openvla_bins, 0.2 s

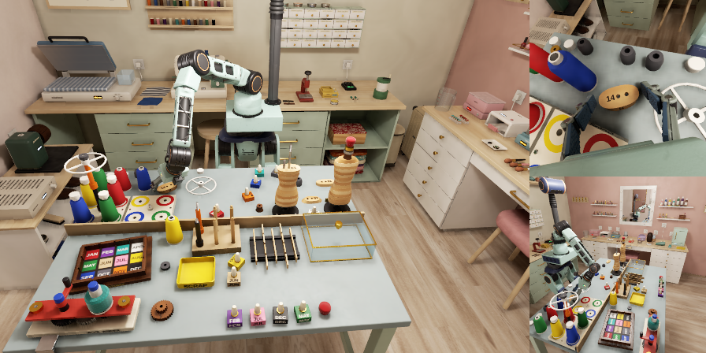R -404 30 1338, -41 35 84, 79 -33 52, 98. Base. Camera 1683, 3 -82 -57

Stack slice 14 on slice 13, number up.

127 132 131 128 128 128 181 128 128 128
